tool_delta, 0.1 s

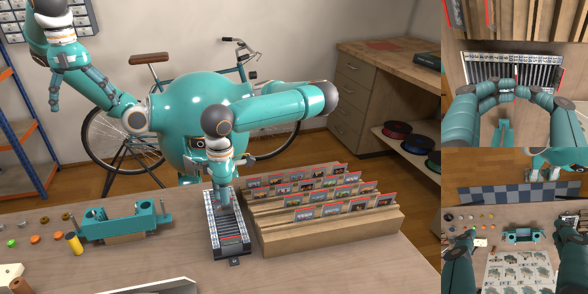R -359 273 648, 0 100 0, 99 0 17, 126, tips 0 -75 146, 12 74 147, -12 74 147. L -25 510 517, -1 100 0, 16 0 -99, 0, tips 0 9 129, 12 -6 130, -12 -6 130. Base. Camera 598, -3 55 83, 100 6 0

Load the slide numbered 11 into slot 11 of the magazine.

L500500501t500490493i500509495m500509495 B500500500
